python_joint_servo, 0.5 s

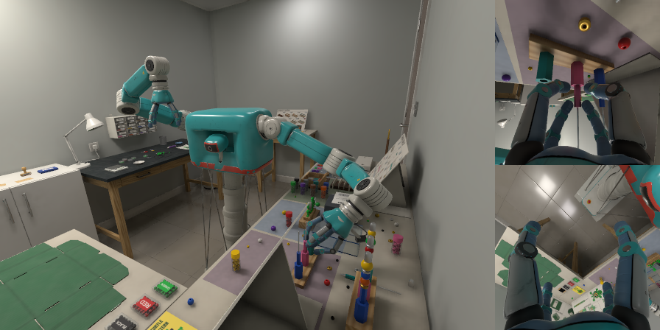R joints 107 36 -49 96 115 -114 3, 349 -60 398, 0 0 -100, 0 100 0, 126, tips 0 -73 123, 72 0 123, 0 72 123, -72 0 123. L joints 8 67 9 66 -72 86 52, 417 574 80, 37 -61 -70, 36 79 -50, 27, tips 0 22 122, 23 0 124, 0 -19 123, -18 0 123. Torso joints 425. Base. Camera 983 733 496, -80 -52 -29, -53 85 -5
right.servo_j([1.867, 0.627, -0.863, 1.678, 1.999, -1.993, 0.046])
right.gripper.move(0.126)
right.move_thumb(0.000, -0.073, 0.123)
right.move_index(0.072, 0.000, 0.123)
right.move_middle(0.000, 0.072, 0.123)
right.move_ring(-0.072, 0.000, 0.123)
left.servo_j([0.138, 1.163, 0.150, 1.158, -1.256, 1.506, 0.912])
left.gripper.move(0.027)
left.move_thumb(0.000, 0.022, 0.122)
left.move_index(0.023, 0.000, 0.124)
left.move_middle(0.000, -0.019, 0.123)
left.move_ring(-0.018, 0.000, 0.123)
torso.move(0.425)
base.move(0.000, 0.000, 0.000)

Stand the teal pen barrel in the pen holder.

right.servo_j([1.867, 0.627, -0.863, 1.680, 1.999, -1.992, 0.047])
left.servo_j([0.129, 1.196, 0.171, 1.140, -1.231, 1.538, 0.903])
left.gripper.move(0.043)
left.move_thumb(0.000, 0.031, 0.123)
left.move_index(0.031, 0.000, 0.124)
left.move_middle(0.000, -0.030, 0.124)
left.move_ring(-0.030, 0.000, 0.124)
